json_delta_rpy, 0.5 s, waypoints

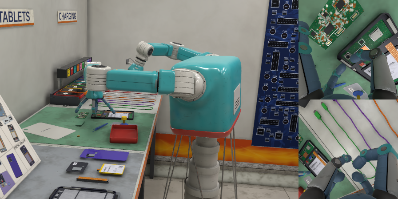R 468 -150 915, 33 12 -94, -88 -33 -35, 6, tips 0 0 123, 19 0 91, 0 19 91, -19 0 91. L 522 116 825, -2 -1 -100, 37 -93 0, 16, tips 0 14 111, 89 0 114, 0 -15 112, -89 0 114. Base. Camera -283 1464 1303, 35 -90 -25, -93 -38 4

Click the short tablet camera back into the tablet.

{"right": {"position": {"x": 0.6, "y": 0.4, "z": -0.6}, "index": {"index_x": -0.4, "index_y": 0.0, "index_z": 0.5}, "middle": {"middle_x": 0.0, "middle_y": 0.6, "middle_z": 0.3}, "ring": {"ring_x": 0.4, "ring_y": 0.0, "ring_z": 0.5}}, "left": {"position": {"x": -3.7, "y": 13.1, "z": 1.5}, "rotation": {"roll": -0.3, "pitch": 0.3, "yaw": 0.7}, "grip": 0.10, "thumb": {"thumb_x": 0.0, "thumb_y": -1.9, "thumb_z": -1.0}, "index": {"index_x": 6.5, "index_y": 0.0, "index_z": -4.1}, "middle": {"middle_x": 0.0, "middle_y": 3.6, "middle_z": -1.9}, "ring": {"ring_x": -6.0, "ring_y": 0.0, "ring_z": -5.0}}, "base": {"forward": -0.1, "left": 0.0, "turn_left": 0.0}}
